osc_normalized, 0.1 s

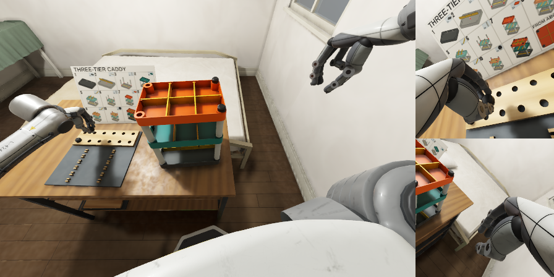R 363 -402 420, 1 1 -100, 100 -1 1, 19, tips 16 33 134, 26 68 135, 6 68 136, -10 43 71. L 731 363 116, 0 1 -100, -100 6 0, 16, tips 16 -34 134, 25 -67 136, 7 -66 135, -11 -46 60. Base. Head -17 52. Camera 125 -23 626, 59 -18 -79, -30 -95 0

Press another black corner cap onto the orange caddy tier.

[0.000, 0.000, 0.000, 0.000, 0.000, 0.000, 0.63, 0.000, 0.000, 0.000, 0.000, 0.000, 0.000, 0.000, 0.000, 0.000, 0.000, 0.000, 0.000, -0.025, -0.113, 0.096, 0.000, 0.000, 0.000, 0.97, 0.000, 0.000, 0.000, 0.000, 0.000, 0.000, 0.000, 0.000, 0.000, 0.000, 0.000, 0.000, 0.000, 0.000, 0.000, 0.000, 0.000]
